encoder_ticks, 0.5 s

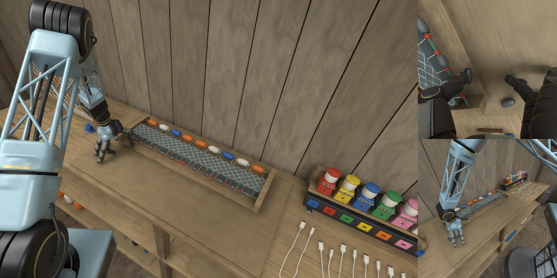R joints -1 52 14 100 -50 32 -71, 759 78 52, 14 -21 -97, -55 80 -25, 80, tips 0 -53 175, 30 124 158, 0 50 178, -30 125 157. Torso joints 603. Base. Camera -111 -324 878, 76 -4 -65, 1 -100 7
2033,2639,2205,3190,1478,2413,1236,80,0,-53,175,30,124,158,0,50,178,-30,125,157,603,0,0,2048

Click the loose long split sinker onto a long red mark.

2037,2628,2197,3217,1472,2396,1242,80,0,-53,176,30,125,156,0,50,178,-30,125,157,603,0,0,2048
